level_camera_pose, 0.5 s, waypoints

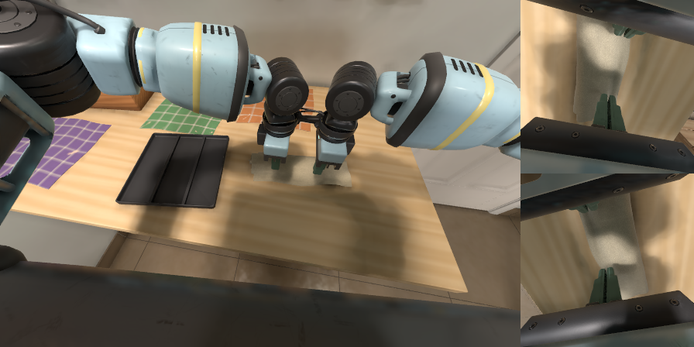R 147 377 279, 0 100 0, 17 -1 98, 2. L 41 380 297, 1 100 0, -18 0 -98, 2. Base. Head 5 55. Camera 431, 0 82 57, 100 0 0
R537594320500600500517499598002 L510595324501600500482500402002 B500500500 E500500

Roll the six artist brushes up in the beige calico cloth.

R537594319500600500517500598006 L510595323501600500482500402006
